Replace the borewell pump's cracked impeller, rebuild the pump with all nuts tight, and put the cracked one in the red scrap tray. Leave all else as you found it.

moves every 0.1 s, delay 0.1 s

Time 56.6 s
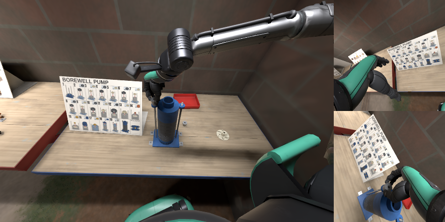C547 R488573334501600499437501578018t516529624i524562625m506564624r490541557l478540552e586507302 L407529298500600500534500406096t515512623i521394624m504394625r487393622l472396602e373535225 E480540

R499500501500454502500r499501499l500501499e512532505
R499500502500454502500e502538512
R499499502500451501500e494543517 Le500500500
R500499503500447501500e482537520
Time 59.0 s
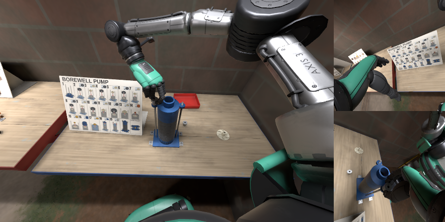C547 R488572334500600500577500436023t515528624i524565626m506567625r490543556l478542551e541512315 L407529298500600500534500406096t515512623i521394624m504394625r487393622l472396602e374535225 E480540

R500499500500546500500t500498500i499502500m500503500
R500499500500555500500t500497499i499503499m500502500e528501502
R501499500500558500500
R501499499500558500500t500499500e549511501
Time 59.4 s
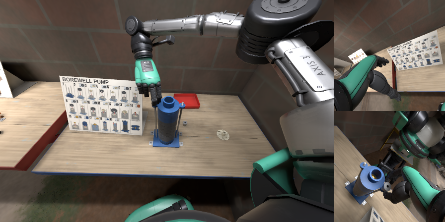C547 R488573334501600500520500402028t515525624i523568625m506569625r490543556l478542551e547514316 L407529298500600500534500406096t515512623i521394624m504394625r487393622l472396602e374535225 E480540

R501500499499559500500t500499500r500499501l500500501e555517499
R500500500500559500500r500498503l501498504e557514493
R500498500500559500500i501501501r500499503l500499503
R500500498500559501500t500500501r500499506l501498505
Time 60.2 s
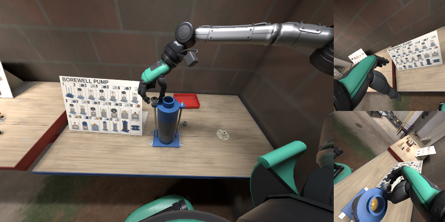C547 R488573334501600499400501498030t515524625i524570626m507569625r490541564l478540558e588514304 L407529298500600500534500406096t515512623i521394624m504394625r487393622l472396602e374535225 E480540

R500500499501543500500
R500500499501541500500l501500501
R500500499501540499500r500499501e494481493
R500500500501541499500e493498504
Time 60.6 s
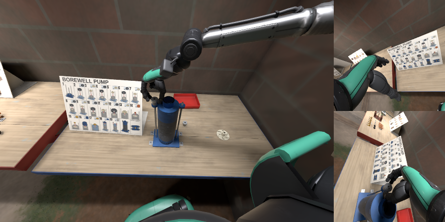C547 R488572334500600499417501555030t515524625i524569626m507569625r490541565l479540559e588503298 L407529298500600500534500406096t515512623i521394624m504394625r487393622l472396602e374535225 E480540

R500500501501543499500l500499501e489509513
R501500502501547499500e478504516
R501500502501553498500
R500499501501557498500
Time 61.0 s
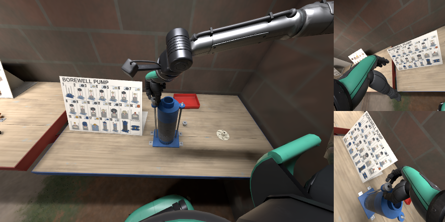C547 R488573334500600498460501592030t515524625i524569626m507569625r490540566l478539560e584505302 L407529298500600500534500406096t515512623i521394624m504394625r487393622l472396602e373535224 E480540

R499499500502559498500e441479509
R499499500501559498500
R500500500501559498500e442491505
R501501500500559498500e446494501
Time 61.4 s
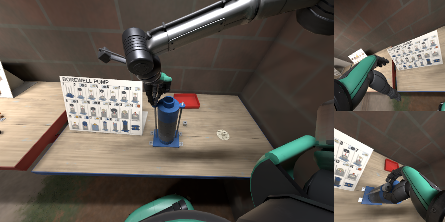C547 R488572334499600499542501591030t515524625i524569626m507569625r490540566l478539560e563498307 L407529298500600500534500406096t515512623i521394624m504394625r487393622l472396602e374535225 E480540

R501500500500558498500
R500500499500548498500e465505502
R500500499500526498500
hold
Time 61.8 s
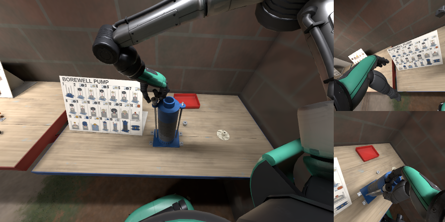C547 R488573334500600500592500540029t515524625i524569626m507568625r490540566l478539560e545498307 L407529298500600500534500406096t515512623i521394624m504394625r487393622l472396602e374535225 E480540

Rm499501501
R501501499499500500500m499502501
R501501499
R501501499499499500500t500506500i500494500m499497501
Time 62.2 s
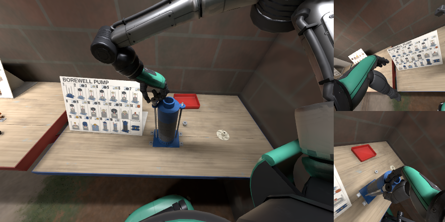C547 R488573334500600500593499537029t515524625i524569626m507567625r490540566l478539560e542498308 L407529298500600500534500406096t515512623i521394624m504394625r487393622l472396602e374535224 E480540

Rm500496501
R501501499499498501500t500506499i500493499m500496500
R501502499499497501500t501506498i499498499m500498499
R501502499500494500500t501517495i498494498m499493497r500501498l501501498
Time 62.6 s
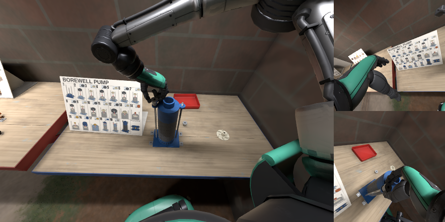C547 R488573334500600500592500539022t515527625i524563625m507565626r490540566l478539560e543498308 L407529298500600500534500406096t515512623i521394624m504394625r487393622l472396602e374535225 E480540

R500501499500489500500t502527490i498489496m499489495r500500497
R501501499499477501500t502529489i498488496m499488495r500500497l501501497
R502501499499459501500i498487496m500487495r500500497e528493496
R502501499499446501500t500527490r500500497l500500498
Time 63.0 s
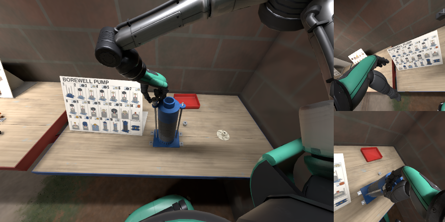C547 R488573334500600500580500560018t517530624i523563625m505564625r490540563l479540557e546497307 L407529298501600500534499406096t515512623i521394624m504394625r487393622l472396602e374535224 E480540

R502501499500440501500t499527490r500500497l500500498e550499495
R501501499500439501500r500500497l500500498
R501501499500439501500e560516494
R501501499499440501500t498528490r500501497l500501498
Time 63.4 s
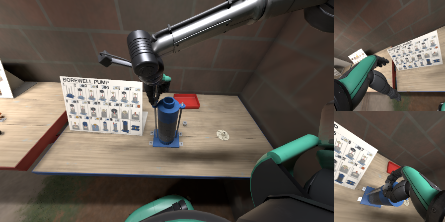C547 R488573334500600500510500600018t517529624i523562625m506564625r490540560l479540554e564497306 L407529298500600500534500406096t515512623i521394624m504394625r487393622l472396602e374535225 E480540

R501501498499441501500e554528491
R501501498500443501500
R501500499501447501500t498527490r500501499l500501498e533526493
R500500499500451502500
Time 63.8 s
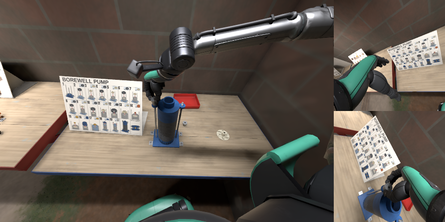C547 R488573334501600499428501569018t515530624i523562625m506565625r490541557l478541552e589509302 L407529298500600500534500406096t515512623i521394624m504394625r487393622l472396602e374535225 E480540

R500500500500453502500e512530504
R500499501500454502500i499489496m499486494r500501499e506538510
R500499501500453501500e497541516
R500499502500449501500
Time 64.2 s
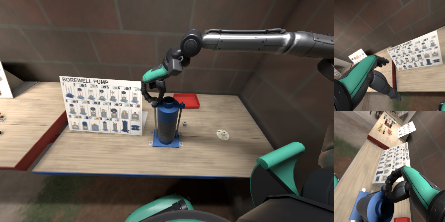C547 R488573333501600499401501511018t514529624i524561625m506565625r490542556l478542551e591523305 L407529298500600500534500406096t515512623i521394624m504394625r487393622l472396602e373535225 E480540

R499499502500444502500
R499499502500441502500
R499499502500440502500t501528489i498491497r499501500
R498498502500440501500e449502520
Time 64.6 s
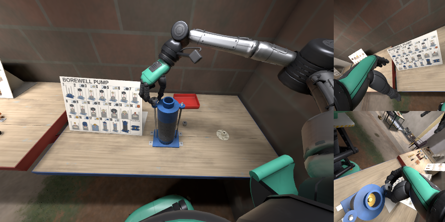C547 R489573334500600500424500435018t514529624i524561625m505564625r490543556l478542551e578530314 L407529298500600500534500406096t515512623i521394624m504394625r487393622l472396602e373535225 E480540

R498498502500440501500
R497499501500439501500e444494512
R497499501500439500500
R497499500500440500500e451487502
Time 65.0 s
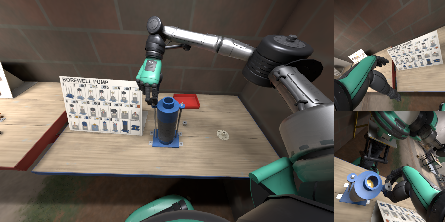C547 R489573334499600500488499401018t515530624i524562625m505565625r489543556l478542551e562529318 L407529298500600500534500406096t515512623i521394624m504394625r487393622l472396602e373535224 E480540

R497499500500440500500t499526490m500485493e457470495
R498499499500440500500e462454488 Le500499499
R498499499500444500500e470458486
R499499499500463500500
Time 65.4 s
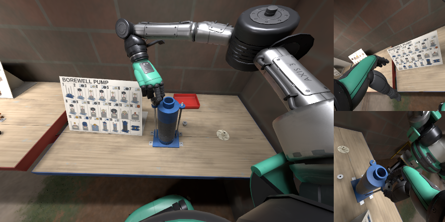C547 R488573334500600499573500431018t515530624i524562625m506565625r489543556l478542551e542515316 L407529298500600500534500406096t515512623i521394624m504394625r487393622l472396602e374535224 E480540

hold
hold
hold
R499499497t499520493i498492497m500489495
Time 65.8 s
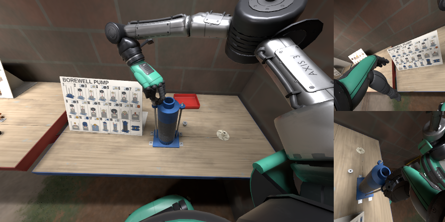C547 R488573334500600499581500441018t515530624i524562625m506565625r489543556l478542551e541514315 L407530298500600500534499406096t515512623i521394624m504394625r487393622l472396602e374535224 E480540

R499498497500503500500t499507498i499497499m500496498
R499498497500512500500t500499500i500501500m500501500e501499500
R499498497500524500500i500501500m500501500
R499498497501540500500t500499500i500502500m500502500e513501502
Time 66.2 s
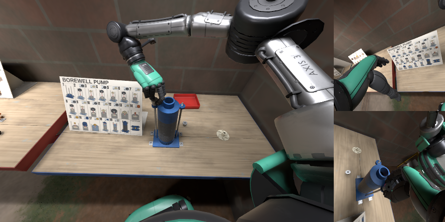C547 R488573334500600499574500432022t516528624i525564625m506566625r489543556l478542551e541514315 L407529298500600500534499406096t515512623i521394624m504394625r487393622l472396602e374535224 E480540

R499498498500552499500t500499500i500502500m500503500
R500498500500557499500t500498499i500503500m500504500e530499501
R501499500500558500500t500498499i500503500m500501500e543505501
R501499499500559500500i500502500e554514500
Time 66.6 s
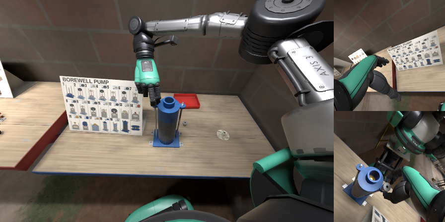C547 R488572333501600500510500400028t515525624i525567625m506569625r489543556l478542551e549514316 L407529298500600500534500406096t515512623i521394624m504394625r487393622l472396602e374535224 E480540

R501499499500559500500t500499500r500499502l500499501e557518497
R501499499500559500500
R500499499500559500500l500500501
R500499499501559500500r500500502l501499502e549494478
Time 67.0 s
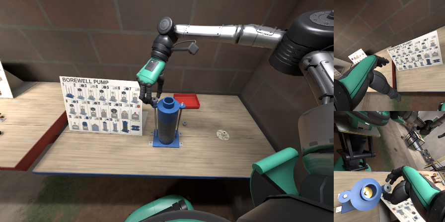C547 R488573333502600499424501434030t515523624i525568625m506569625r490542558l478541552e576519312 L407529298500600500534500406096t515512623i521394624m504394625r487393622l472396602e374535224 E480540

R500500499501558500500i499501500m500501500l500500502e541486475
R500500499501554501500r500500502l500500502
R499499499501549501500r500500502l500500503e520478478
R499499499501545500500l501500502
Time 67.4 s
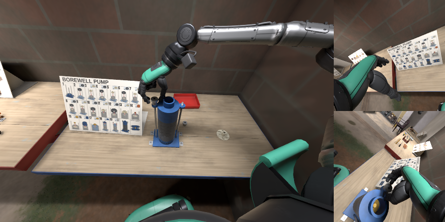C547 R488572333501600499400501498030t515523624i524569625m506569625r490542560l478541554e587514305 L407529298500600500534500406096t515512623i521394624m504394625r487393622l472396602e374535225 E480540

R500500499501542500500r500500502l501498503
R500501499501540499500r500500502l501499503e495475489
R500500500501540499500r500500502l501499503e493489498
R500500501501542499500r500500502e491502508
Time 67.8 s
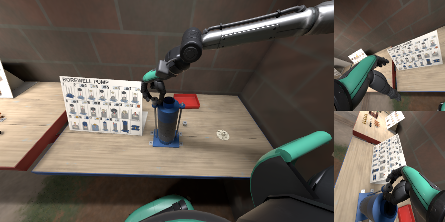C547 R488573333500600499416501555030t515524624i524569625m506569625r490542563l478539558e589504299 L407529298500600500534500406096t515512623i521394624m504394625r487393622l472396602e374535225 E480540

R501500502501545499500e485508515
R501499502501550499500r500499501
R500500501501555498500
R499499501501558498500r500499501
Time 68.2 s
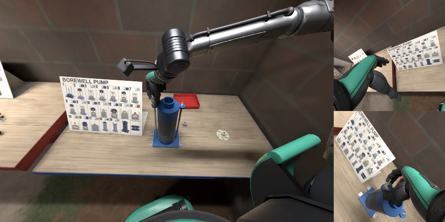C547 R488573333499600498479501598031t515524624i524569625m506570625r490541565l479539559e577502304 L407529298500600500534500406096t515512623i521394624m504394625r487393622l472396602e373535224 E480540

R500499500501559497500e439482508
R500499500501559497500r500499501
R500500500501559498500t500501500e443493503
R500501500500559498500e449496500
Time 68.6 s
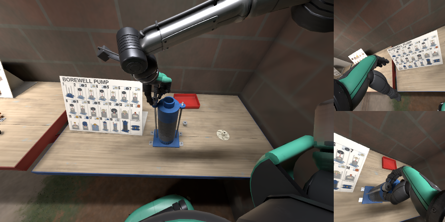C547 R488572333499600499551501586030t515524624i524569625m506570625r490540566l479539559e560497307 L407529298500600500534500406096t515512623i521394624m504394625r487393622l472396602e374535225 E480540

R500500500500556498500
R500500499500537498500
R501501499499515499500
Rm500501501
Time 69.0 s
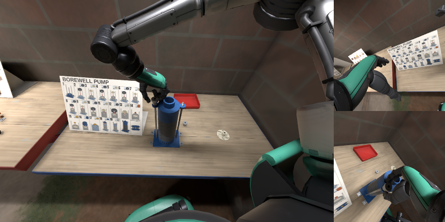C547 R488572334500600500592500538029t515524624i524569625m506568625r490540566l479539559e544497307 L407529298500600500534500406096t515512623i521394624m504394625r487393622l472396602e374535224 E480540

Rm500502501
Ri500498500m500500501
R501501498500499499500t500506501i500495500m500497501
R501501498500498499500t500509501
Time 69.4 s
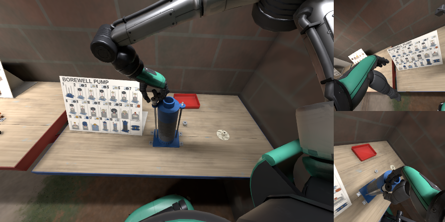C547 R488572334500600500593500538026t515526624i524567625m506566625r490540566l479539559e543498307 L407529298500600500534500406096t515512623i521394624m504394625r487393622l472396602e374535225 E480540

R501501499500497500500t500504500i500495500m500501500
R501501499499496501500t500504498i500498499m500498499
R501501499499492500500t501515495i499493498m499493497r500500498l500500498
R500501500499485500500t502525491i498489496m499488496r500500497
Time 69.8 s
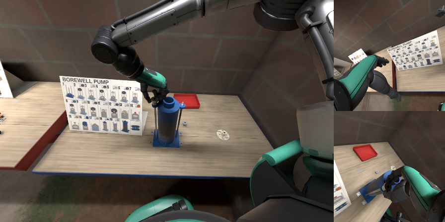C547 R488572333500600500591500542022t516527624i524565625m507565625r490540566l479539559e543497307 L407529298500600500534500406096t515512623i521394624m504394625r487393622l472396602e374535225 E480540

R500501500500468501500t502528489i498487495m499487495r500500497l501500497e519493496
R501500500500452501500t502527490i498487496r500500497
R501500499500443501500r500500497l501501497e546496495
R500500500499441501500t501526490r500500497
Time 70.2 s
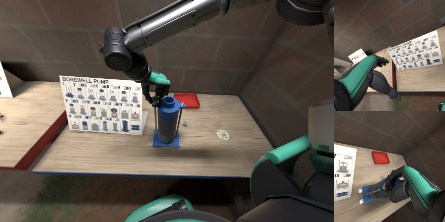C547 R488572333500600500558500581019t517530624i524564625m505563624r490540562l479539556e551495306 L407529298500600500534500406096t515512623i521394624m504394625r487393622l472396602e374535225 E480540

R500500499499440501500r500500497l500500498e558510495
R499500499500440501500r500501497l500500498
R499500498500441502500e556524491
R499500498499443502500
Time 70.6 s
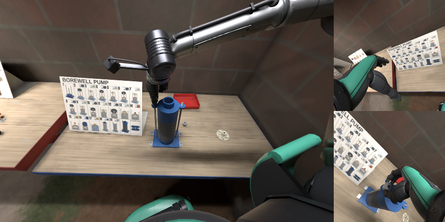C547 R488573334501600500477501597018t516530624i524564625m505564625r490541558l479540553e573499304 L407529298500600500534500406096t515512623i521394624m504394625r487393622l472396602e373535224 E480540

R498500498499447502500t500525490r500501498l500501499
R498499498500451502500e525524496
R498499498500453501500e515527502
R498499498500454501500t503526491r500501499l500501499e508537509
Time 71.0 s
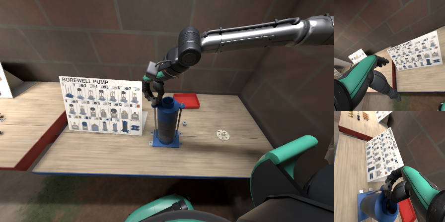C547 R488573333501600500417500556019t514530624i524563625m505564625r490542556l478541552e590510301 L407529298500600500534500406096t515512623i521394624m504394625r487393622l472396602e373535224 E480540

R498499499499454501500e502544514
R498498499499451501500e490541518 Le500500500
R498498499498446501500
R499498498498441501500
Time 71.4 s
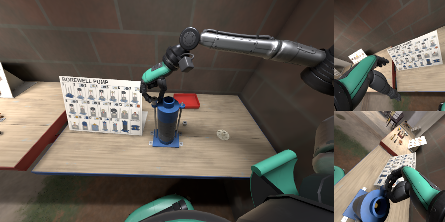C547 R488573334501600501400501491019t514529624i524563625m505563625r490542556l478542551e590526306 L407529298500600500534500406096t515512623i521394624m504394625r487393622l472396602e373535224 E480540

R498498498499440501500
R498498498499440500500e449504522
R499498499499440500500
R499498499499439500500e444495514
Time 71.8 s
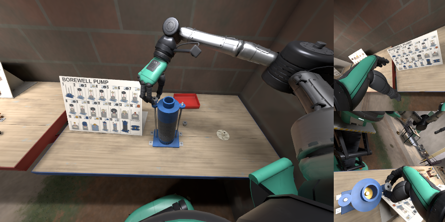C547 R488573334500600501441501419018t516529624i524563625m505563625r490542556l478542551e575531315 L407529298500600500534500406096t515512623i521394624m504394625r487393622l472396602e374535224 E480540

R499498499499439499500
R499498499499440499500e449488504
R499498498499440499500e453471498
R499498498500440499500e459455490 Le500502501
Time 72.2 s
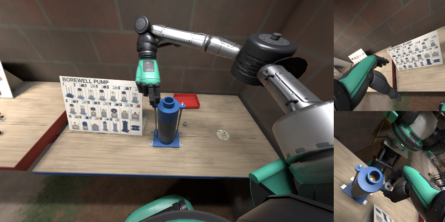C547 R488573334499600500522500403018t516530624i524564625m505563625r490542556l478542551e554529319 L407529298500600500534500406096t515512623i521394624m504394625r487393622l472396602e374535224 E480540

R500499498500441499500t499526489i497487495m501489495r499501500e466454486
R500498499500455498500e478469488
R500498499499478498500
hold
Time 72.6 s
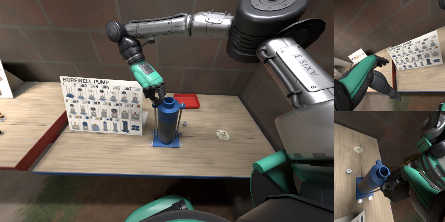C547 R488573334499600500581500442019t516530624i523564625m506563625r490543556l478542551e541513315 L407529298500600500534499406096t515512623i521394624m504394625r487393622l472396602e374536225 E480540

hold
Rt500525491
Rt500512497i499494498m500494498
R501498499501503500500t501500500i500501500m500499500
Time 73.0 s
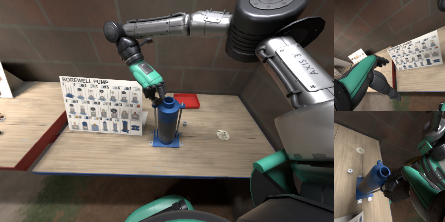C547 R488573333500600499581499442019t515529624i523564625m506564625r490543556l478542551e540513315 L407529298500600500534499406096t515512623i521394624m504394625r487393622l472396602e374536225 E480540

R501497499501513500500t500499500m500501500e502498500
R500497499500525500500t500499500i500502500m500502500
R500498500500540499500t500499500i500502500m500502500e512503502
R500499500500552499500t500499499i500503500m500503500
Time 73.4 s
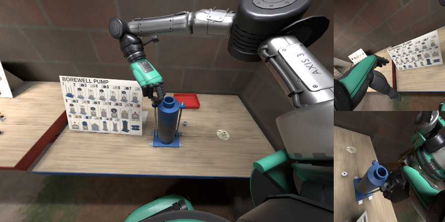C547 R488572333500600500557500418025t515526624i523567625m506566625r490543556l478542551e543513315 L407529298500600500534500406096t515512623i521394624m504394625r487393622l472396602e374535225 E480540

R501500499500557500500i500502500e533501502
R501500499500558500500t500499500i499500500r500499501l500500501e544505501
R501499499500559500500i500499500e554515500
R501499499500559500500r500500501e558520497
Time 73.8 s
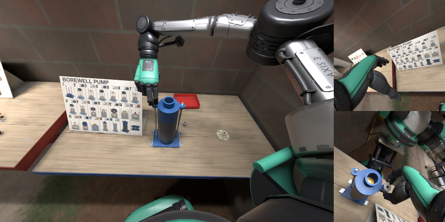C547 R488572334501600500489500401028t515525624i523568625m506568625r490542556l478542551e554515316 L407529298500600500534500406096t515512623i521394624m504394625r487393622l472396602e374536225 E480540

R501500499499559500500
R500498499500559501500e554499482
R500500498500559500500
R500500498501558500500e540485475
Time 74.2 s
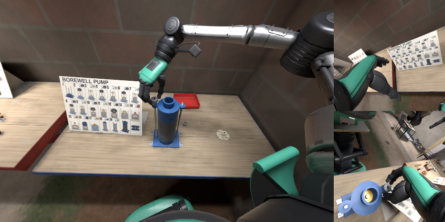C547 R488572333501600499413501451028t515525624i523568625m506568625r490543557l478542552e581518310 L407529298500600500534499406096t515512623i521394624m504394625r487393622l472396602e374536225 E480540

R499500499500554500500r500499501l500499501
R499499499501550501500
R499500499501546500500i500501500m500501500r500499504l500500502e510473480
R500500499501542500500r500499504l501500502
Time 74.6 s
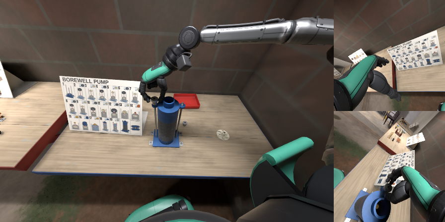C547 R488572333501600499401501515028t515525624i523568625m506568625r490542558l477541553e589512303 L407529298500600500534499406096t515512623i521394624m504394625r487393622l472396602e374536225 E480540

R500500499501540500500r500499504l502498503e495474488
R500500499501540499500r500499504l501498503e494489498
R500500500500542499500i500501500l500499504e491502508
R501500502501545499500r500500502e484508515
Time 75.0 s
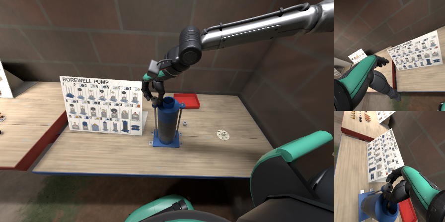C547 R488572333500600499425501567029t515525624i523569625m506569625r490540564l479539557e588503298 L407529298500600500534500406096t515512623i521394624m504394625r487393622l472396602e374536225 E480540

R501500502501550499500r500500501
R500500501501555498500r500500501l501500501
R499499500501558498500t500499500
R499499500501559498500e439481508
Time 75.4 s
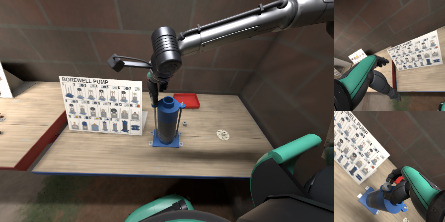C547 R488572333499600499500501600029t515525624i523569625m506569625r490540566l479539559e571499305 L407529298500600500534500406096t515512623i521394624m504394625r487393622l472396602e374535225 E480540

R500500500500559498500
R501501500500559498500e444494504
R501501500500559498500e448497501
R500500499500556498500
